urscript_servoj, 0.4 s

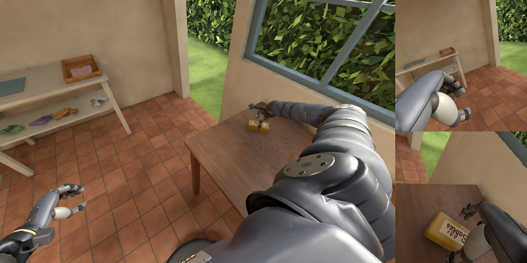R joints 32 76 -64 57 61 -28 54, 440 -735 52, 0 0 -100, 63 -78 0, 80, tips 15 -1 125, 24 95 125, 6 94 125, -10 40 66, -21 39 59. L joints 47 71 -81 129 -3 -34 102, 470 171 192, 28 -45 -85, -94 8 -35, 30, tips 15 -24 124, 21 -70 126, 4 -69 125, -13 -70 122, -27 -72 109. Torso joints 791. Base. Head -35 48. Camera 115 -45 701, 55 -38 -74, -57 -82 0
servoj([0.5671, 1.3233, -1.1257, 0.9999, 1.0732, -0.4960, 0.9472]) # right
rq_move(41) # right
set_thumb([0.015, -0.001, 0.125]) # right
set_index([0.024, 0.095, 0.125]) # right
set_middle([0.006, 0.094, 0.125]) # right
set_ring([-0.010, 0.040, 0.066]) # right
set_little([-0.021, 0.039, 0.059]) # right
servoj([0.8282, 1.2434, -1.4180, 2.2534, -0.0562, -0.5865, 1.7781]) # left
rq_move(176) # left
set_thumb([0.015, -0.024, 0.124]) # left
set_index([0.021, -0.070, 0.126]) # left
set_middle([0.004, -0.069, 0.125]) # left
set_ring([-0.013, -0.070, 0.122]) # left
set_little([-0.027, -0.072, 0.109]) # left
set_torso([0.791])
set_base([0.000, 0.000, 0.0000])
set_head([-0.6108, 0.8368])

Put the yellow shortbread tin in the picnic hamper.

servoj([0.5495, 1.2675, -1.1282, 0.9263, 1.0711, -0.4561, 0.9344]) # right
rq_move(42) # right
set_index([0.024, 0.095, 0.126]) # right
set_middle([0.006, 0.095, 0.125]) # right
set_index([0.021, -0.070, 0.125]) # left
set_base([0.000, 0.000, -0.0001])
set_head([-0.6080, 0.8372])
